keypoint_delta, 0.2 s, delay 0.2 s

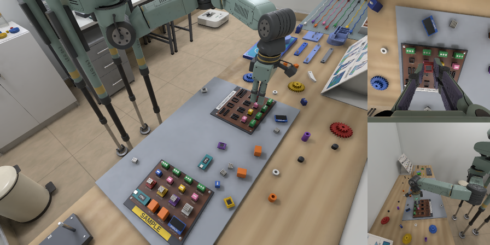R 217 488 527, 0 100 0, -57 0 -82, 21. Base. Camera 570, -8 75 66, 99 10 0

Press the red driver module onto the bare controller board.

R502509564495499491502499511
